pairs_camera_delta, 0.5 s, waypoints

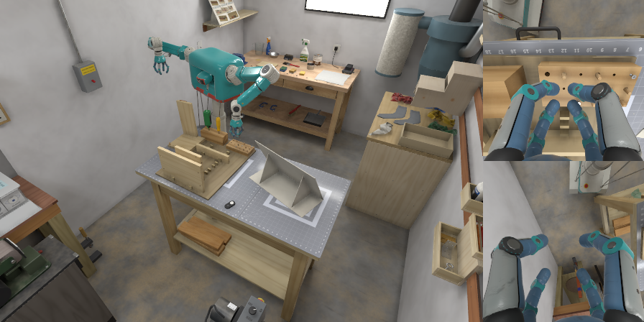R -612 -690 2108, 0 77 64, -7 64 -76, 56, tips 0 -34 123, 35 0 123, 0 35 123, -34 0 123. L -35 -183 1889, 0 78 63, 97 -15 18, 20, tips 0 17 123, 16 0 123, 0 -16 123, -16 0 123. Base. Camera 2123, 0 -77 -63

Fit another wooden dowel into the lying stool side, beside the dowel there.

R: position x=+0 y=+1 z=+0 rotation rx=-0.1 ry=+0.2 rz=+0.0 thumb thumb_x=+0 thumb_y=+2 thumb_z=+0 index index_x=+0 index_y=+0 index_z=+0 middle middle_x=+0 middle_y=-1 middle_z=+0 ring ring_x=+1 ring_y=+0 ring_z=+0 | L: position x=+4 y=-1 z=+4 rotation rx=+0.2 ry=+0.1 rz=-0.1 grip=+1 thumb thumb_x=+0 thumb_y=-1 thumb_z=+0 index index_x=+0 index_y=+0 index_z=+0 middle middle_x=+0 middle_y=+0 middle_z=+0 ring ring_x=+0 ring_y=+0 ring_z=+0 | base forward=+0 left=+0 turn_left=+0.0
